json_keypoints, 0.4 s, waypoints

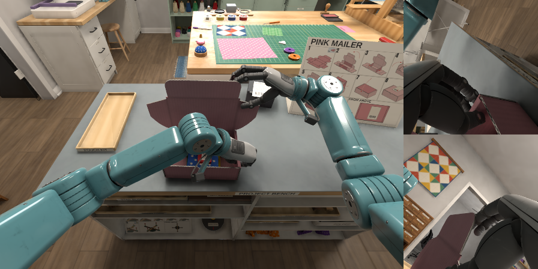R 574 -105 1035, 8 86 -51, 5 51 86, 65, tips 19 6 124, 20 86 125, 4 86 125. L 463 -112 871, 36 -9 -93, 6 100 -8, 3, tips 16 -37 124, 24 -55 125, 4 -56 124. Base. Head 0 48. Camera 158 0 1330, 67 0 -74, 0 -100 0
{"right": {"points": [563.8, -207.5, 1095.9, 571.5, -126.4, 998.1, 576.0, -83.2, 1071.2], "thumb": [18.7, 6.1, 124.3], "index": [20.2, 86.0, 125.4], "middle": [3.6, 86.4, 125.1]}, "left": {"points": [419.6, -100.4, 981.8, 463.9, -100.2, 869.6, 462.4, -123.5, 871.4], "thumb": [16.0, -36.9, 123.6], "index": [24.4, -54.9, 125.0], "middle": [4.3, -55.7, 124.5]}, "base": [0.0, 0.0, 0.000], "head": [0.000, 0.839]}

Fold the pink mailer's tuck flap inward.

{"right": {"points": [541.8, -197.8, 1098.7, 572.4, -124.9, 999.2, 554.1, -76.0, 1064.5], "thumb": [11.7, 7.8, 124.3], "index": [22.1, 86.9, 125.4], "middle": [3.6, 86.6, 125.2]}, "left": {"points": [419.7, -99.2, 975.0, 462.9, -99.5, 862.6, 461.6, -119.4, 863.9], "thumb": [19.4, -65.7, 109.6], "index": [20.0, -36.4, 115.6], "middle": [4.9, -45.8, 119.8]}, "base": [0.1, 0.6, 0.000]}
